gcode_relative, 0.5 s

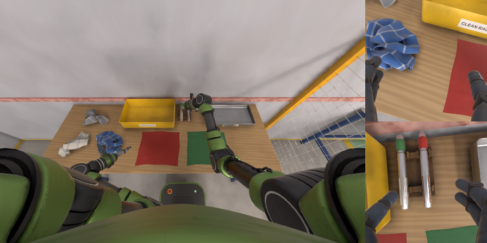R 675 -53 135, 40 0 -91, 0 -100 0, 88, tips 0 -53 145, 12 52 147, -12 52 147. L 346 409 148, 67 13 -73, 20 -98 0, 126, tips 0 75 145, 12 -74 147, -12 -74 147. Base. Head 0 58. Camera 102 1 882, 53 0 -85, 0 -100 0

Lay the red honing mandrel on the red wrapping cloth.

T1 G91 G1 X16.4 Y0.6 Z-16.2 A0.0 B3.2 C0.1 S70.0
T1 M100 (thumb) 0.0 7.3 0.0
T1 M100 (index) 0.0 -7.0 -0.1
T1 M100 (middle) 0.0 -7.0 -0.1
